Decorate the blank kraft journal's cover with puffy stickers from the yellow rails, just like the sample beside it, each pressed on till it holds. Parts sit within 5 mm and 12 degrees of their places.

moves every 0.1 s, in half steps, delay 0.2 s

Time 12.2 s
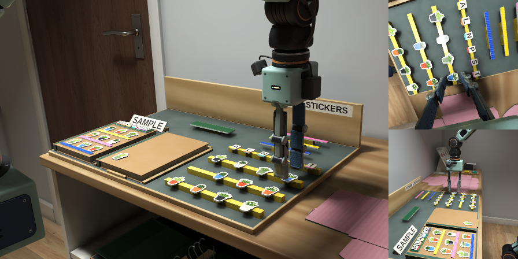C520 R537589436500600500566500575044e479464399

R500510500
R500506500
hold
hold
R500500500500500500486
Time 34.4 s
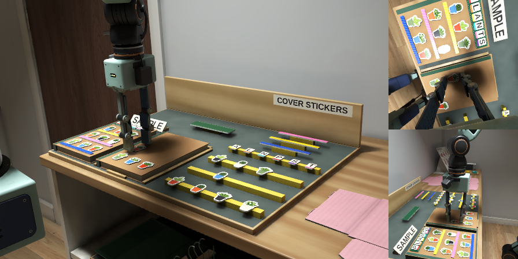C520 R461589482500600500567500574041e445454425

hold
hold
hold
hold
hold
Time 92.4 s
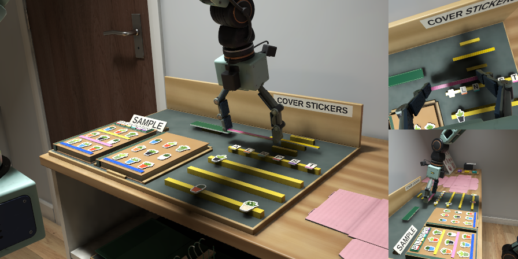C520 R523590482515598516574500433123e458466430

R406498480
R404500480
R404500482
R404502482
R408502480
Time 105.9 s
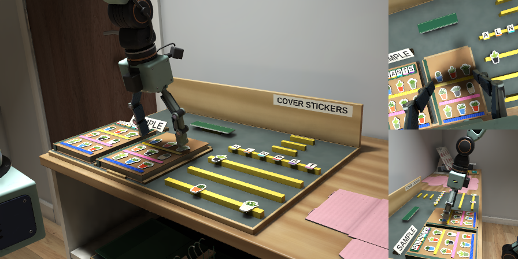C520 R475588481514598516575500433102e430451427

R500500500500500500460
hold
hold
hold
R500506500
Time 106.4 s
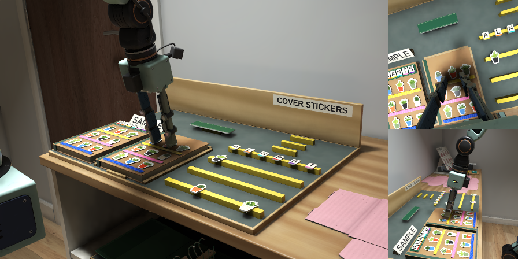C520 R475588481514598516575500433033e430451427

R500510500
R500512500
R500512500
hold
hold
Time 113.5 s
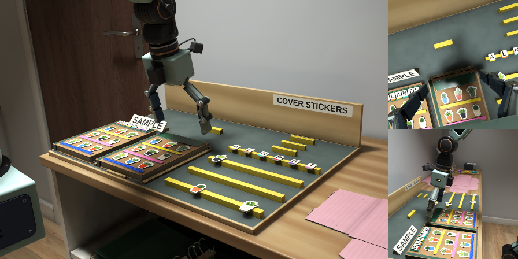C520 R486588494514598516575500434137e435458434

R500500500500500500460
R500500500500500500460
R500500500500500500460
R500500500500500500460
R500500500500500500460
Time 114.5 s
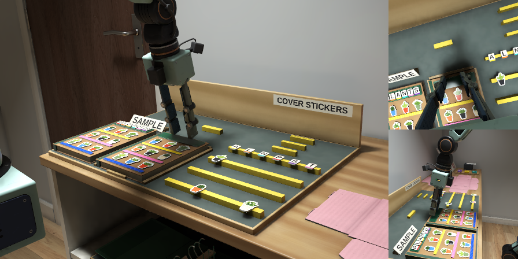C520 R487588494514598516575500434036e435458435

R500506500
R500510500
R500514500
R500512500
R500510500
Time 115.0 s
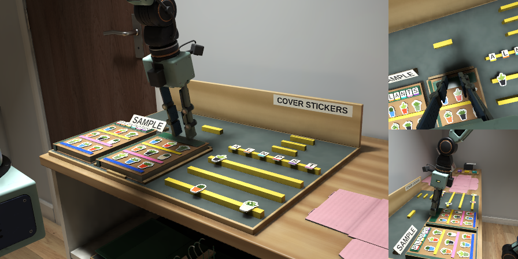C520 R487589494514598516575500434033e435459435

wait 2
R500502500
R500496500
R500490500
R502484500
R509488495500494500500
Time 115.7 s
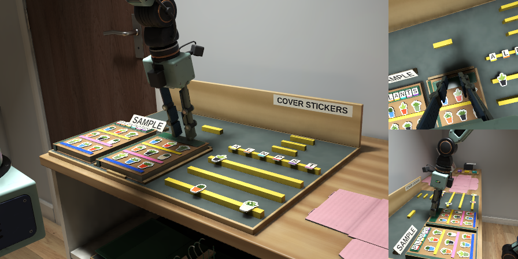C520 R487589494514598515575500434033e435459435

R518494488498484500500
R527496482496476499500
R533496479496470499500
R536496475496468501500
R540496474494466501500
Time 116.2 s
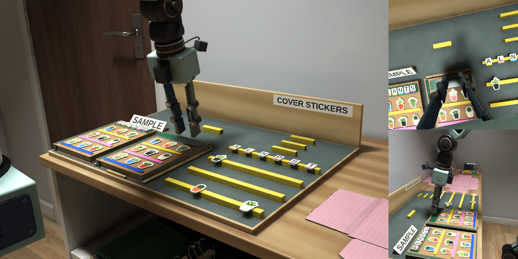C520 R490587491513598515581499442033e439457432

R542496474494464499500
R538500473496464499500
R541500472496464499500
R541498472494464499500
R540500474494466499500
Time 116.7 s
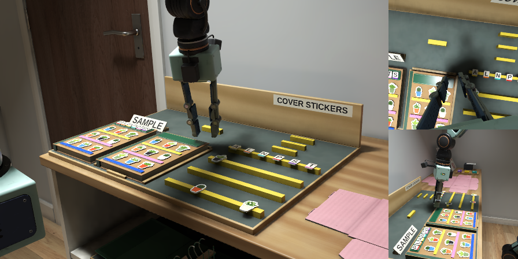C520 R501586484508599514595497470033e450458427

R538500473496466499500
R540500474496464501500
R540500474494464499500
R540502474494466499500
R538502473496466499500
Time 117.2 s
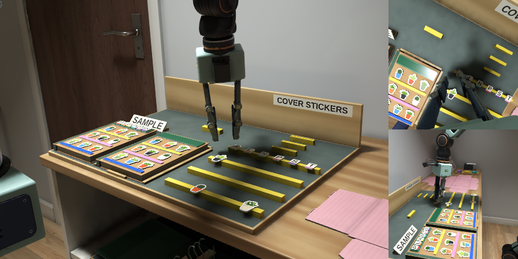C520 R512585477504599511600496504033e460460422

R540502474496466499500
R541504472494464499500
R540504474494464499500
R540504474496466499500
R540504474496466499500
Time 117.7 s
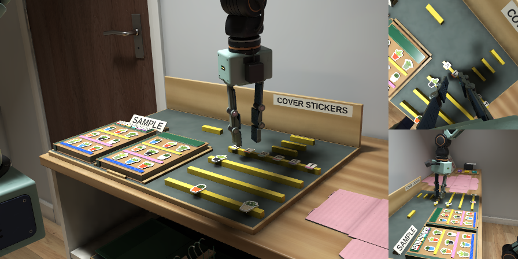C520 R522586469501600507593496537033e468464418

R540504474494466499500
R536506475494468499500
R534506477496470499500
R527506480498476500500
R520504487498482500500
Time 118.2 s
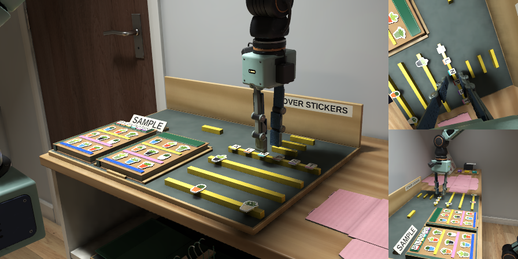C520 R533587462500600502577499564033e476469415

R511502494498490500500
hold
hold
hold
R498512500
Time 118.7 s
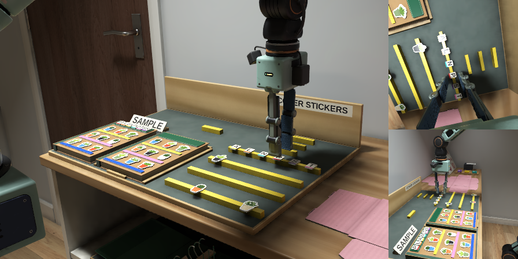C520 R538588459500600500567500575033e479472413

R498522502
R498524502
R500516500
R500510500
R500506500
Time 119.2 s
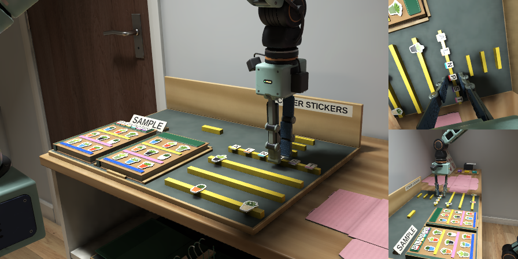C520 R537592459500600500567500574033e480473414

hold
hold
R500500500500500500486
hold
hold
hold
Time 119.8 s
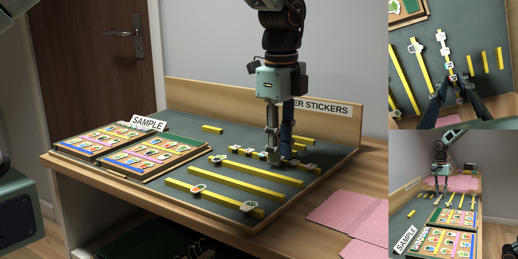C520 R537593459500600500567500574032e480474414

R502496500
R500484500e492492503
R498472502
R482476514
R464486525
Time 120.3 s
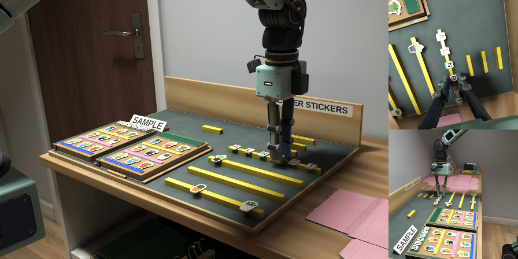C520 R538592459500600500567500574021e479473414

R444490538
R431490546
R421490553
R417492555
R415494556
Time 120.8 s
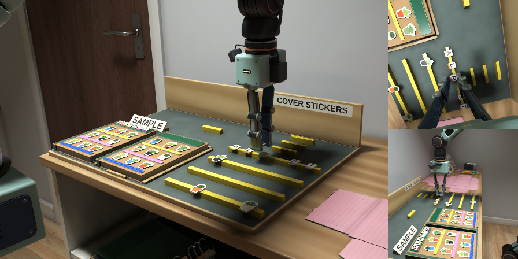C520 R528588466500600500567500574021e473468418

R417496555
R417498557
R417498557
R417500555
R417502555
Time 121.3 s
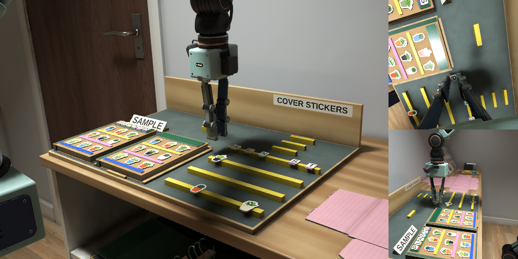C520 R504586482500600500567500574021e462464425

R424502551
R430504548
R444506538e468506528
R459506528e475506521
R478504515e488504510
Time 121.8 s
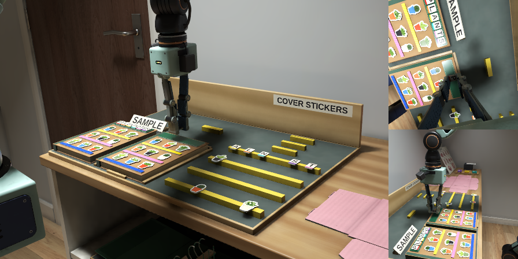C520 R482586496500600500567500574021e452464432

R493500503e500500502
hold
R500500500
hold
R500508500
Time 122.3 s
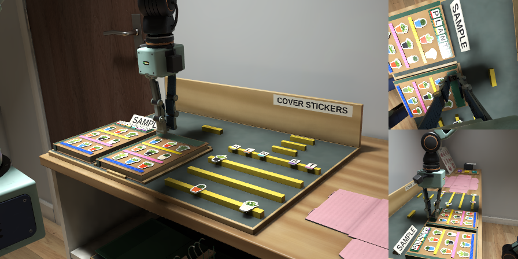C520 R477587500500600500567500574021e449464435

R500512502
R500512502
R500508502
hold
R500502500500500500505
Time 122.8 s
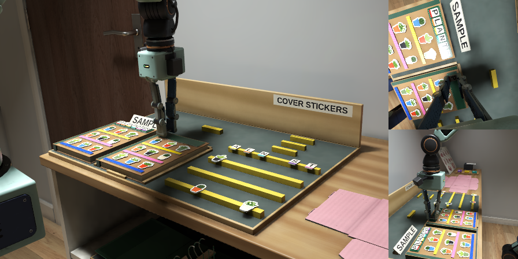C520 R477589500500600500567500574021e449466436

R500502500
hold
hold
hold
R500494500
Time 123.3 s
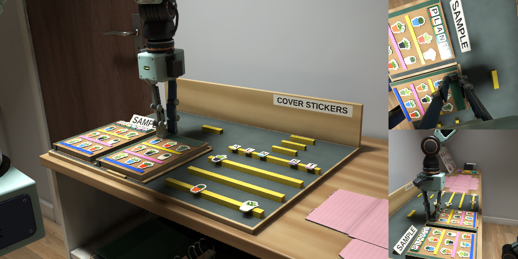C520 R477590500500600500567500574027e449466436

R500490500
R500490500
hold
hold
R500500500500500500488
hold
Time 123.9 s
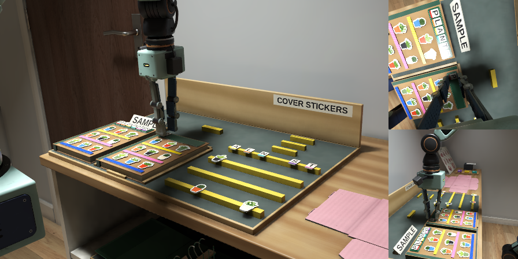C520 R477588500500600500567500574027e449465435

hold
hold
hold
R500504500
R500510500
R500512500
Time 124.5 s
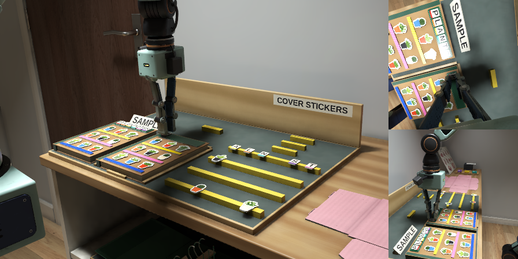C520 R477588500500600500567500574015e449465435

R500510500
R500508500
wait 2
R500502500
R500496500
R500490500
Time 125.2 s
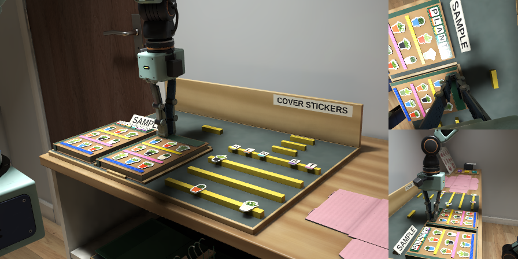C520 R477590500500600500567500574014e449466436

R505484497500500500505
R520486489
R538490475500500500508
R560494462
R576494452500500500505
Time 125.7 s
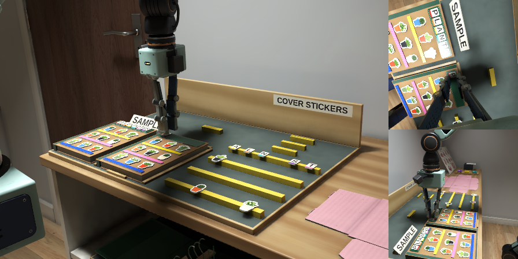C520 R478587499500600500567500574019e450465434

R587496446
R591498445500500500503
R593502445
R591506445
R584508448
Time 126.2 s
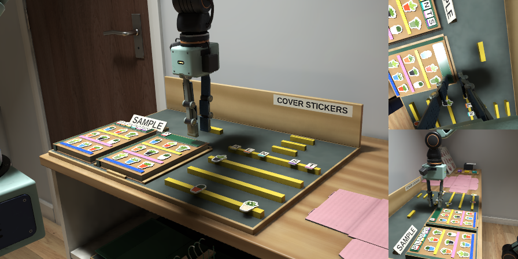C520 R499586487500600500567500574033e459464427

R578508453
R564510461
R546510472
R524506485
hold
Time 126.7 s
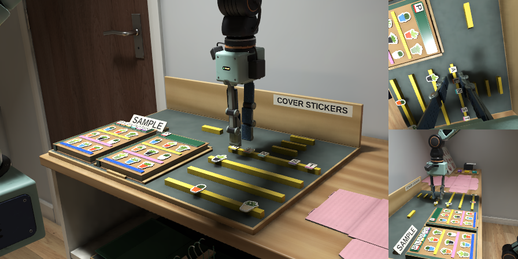C520 R520588474499600500567500574033e471468421

hold
R500510500
R500520500
R500522500
R500518502
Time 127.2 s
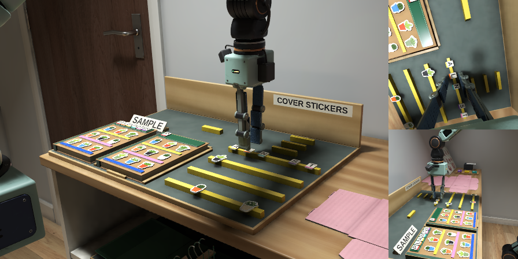C520 R524589472500600500567500574033e472469420

R500512500
R500506500
hold
R500500500500500500486
hold
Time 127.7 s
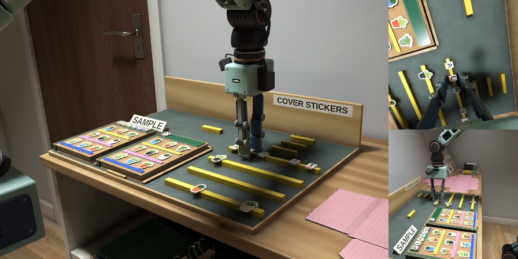C520 R524593472500600500567500574033e473471421

hold
hold
R500498500
R500484500
R498472502
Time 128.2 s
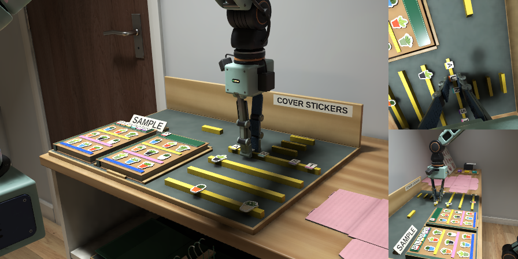C520 R524593472500600500567500574021e473471421

R482474512
R465484521
R444488534
R429488540
R421488545e454482526
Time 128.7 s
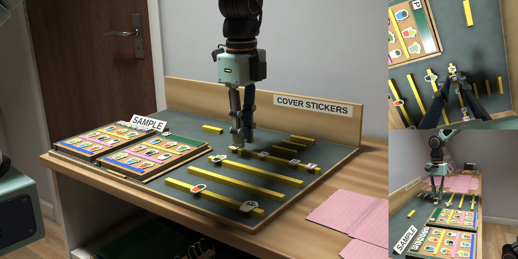C520 R518588475500600500567500574021e470468421

R416492548
R414496550
R418500549
R423502545
R429504542
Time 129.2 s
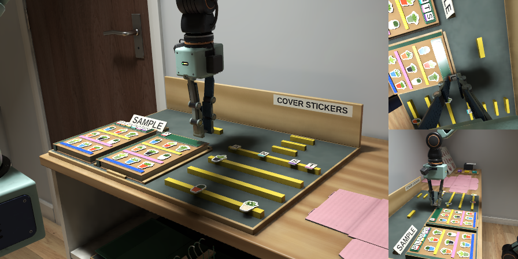C520 R496586488500600500567500574021e459464427

R440504534
R456506524
R478504513
hold
hold
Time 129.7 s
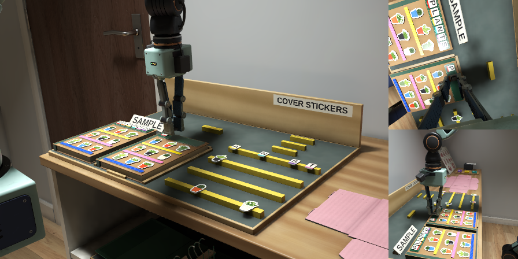C520 R481587497500600500567500574021e451464433

hold
R500506500
R500512500
R500512500
R500508500
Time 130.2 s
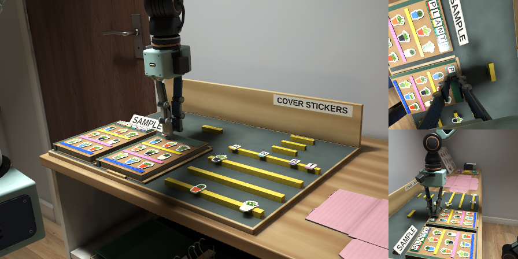C520 R481588497500600500567500574021e451464433

R500506500
R500504500500500500505
hold
hold
hold
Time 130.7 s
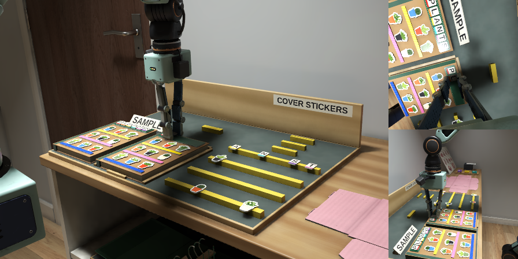C520 R481590497500600500567500574025e452465434

hold
R500494500
R500490500
R500490500
hold
hold
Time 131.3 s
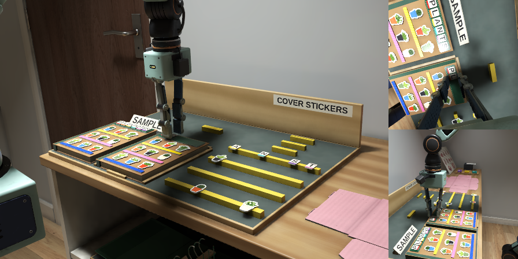C520 R481588497500600500567500574027e451465433

R500500500500500500488
hold
hold
hold
R500502500
R500506500
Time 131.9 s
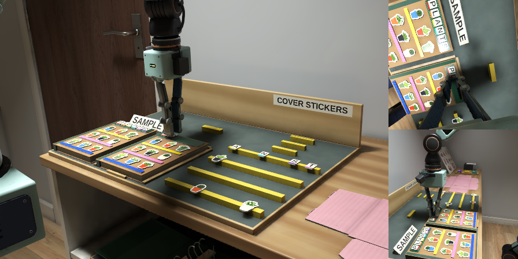C520 R481588497500600500567500574015e451464433

R500510500
R500512500
R500510500
hold
R500508500
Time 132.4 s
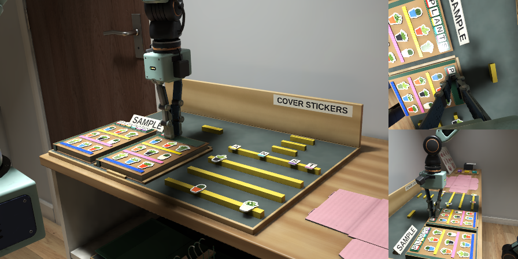C520 R481590497500600500567500574014e452465434

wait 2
R500502500
R500496500
R500490500
R504484499500500500506
R520486491
R539490480500500500511
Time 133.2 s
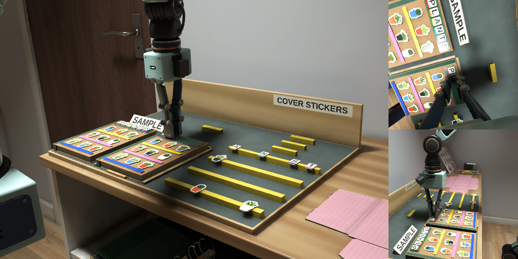C520 R481589497500600500567500574014e451465433

R561492469
R575492460500500500507
R583498456
R588502454
R583506456
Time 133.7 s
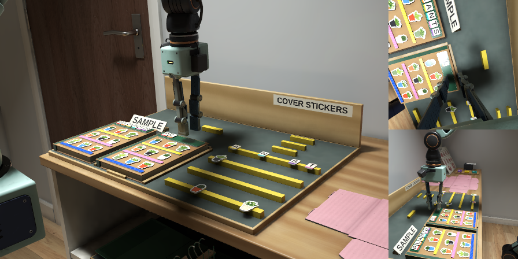C520 R493586491500600500567500574033e457464429

R577510459
R563512467
R544512476
R522506489
R507502497
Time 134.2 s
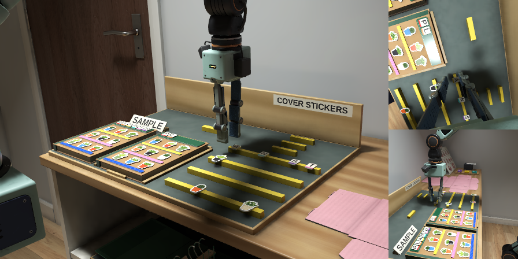C520 R514588479499600500567500574033e468468424

hold
hold
R500510500
R500520500
R500524500
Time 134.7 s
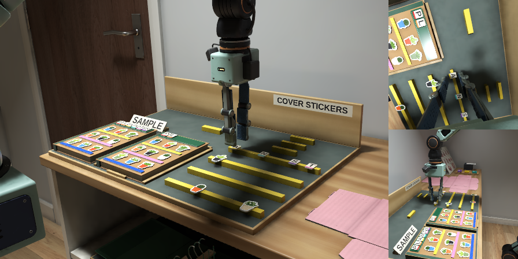C520 R517589478500600500567500574033e469469423

R500518500
R500510500
R500506500
hold
hold
